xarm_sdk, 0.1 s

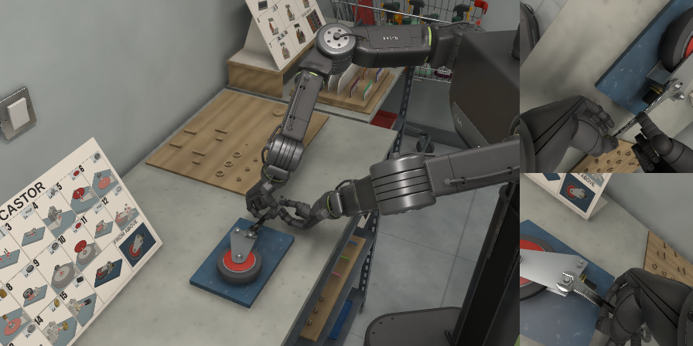R 570 -35 56, -20 25 -95, 70 -65 -31, 3, tips 14 27 90, 15 48 92, 6 37 53, -8 36 47, -18 35 43. L 520 -65 59, 77 -64 0, 0 0 100, 14, tips 12 -26 105, 20 -53 106, 5 -53 105, -8 -34 55, -18 -33 50. Base. Camera 709 924 938, -10 -79 -61, -99 13 0
right.set_servo_cartesian([570.0, -35.5, 55.6, -161.8, -2.5, 46.4])
right.set_gripper_position(26)
right.move_thumb(13.7, 27.5, 90.4)
right.move_index(15.5, 47.7, 92.0)
right.move_middle(5.7, 37.4, 52.7)
right.move_ring(-8.2, 36.2, 47.0)
right.move_little(-18.3, 35.1, 43.1)
left.set_servo_cartesian([519.9, -65.5, 58.9, 90.0, 0.1, 50.5])
left.set_gripper_position(151)
left.move_thumb(12.4, -26.0, 104.7)
left.move_index(19.6, -52.6, 105.6)
left.move_middle(5.5, -53.3, 105.3)
left.move_ring(-8.4, -33.9, 55.4)
left.move_little(-18.2, -33.1, 49.7)
base.move(0.0, 0.0, 0.0)

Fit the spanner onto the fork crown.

right.set_servo_cartesian([570.5, -35.2, 56.0, -161.8, -2.4, 46.4])
right.set_gripper_position(2)
right.move_thumb(15.4, 36.0, 85.6)
right.move_index(16.6, 41.3, 89.4)
right.move_middle(5.7, 37.5, 52.7)
right.move_ring(-8.3, 36.4, 46.9)
right.move_little(-18.0, 35.1, 43.2)
left.set_servo_cartesian([521.6, -66.4, 59.1, 90.0, 0.1, 50.5])
left.set_gripper_position(157)
left.move_thumb(12.4, -25.4, 104.8)
left.move_middle(5.5, -53.5, 105.4)
left.move_ring(-9.2, -33.9, 55.4)
left.move_little(-18.1, -33.1, 50.5)
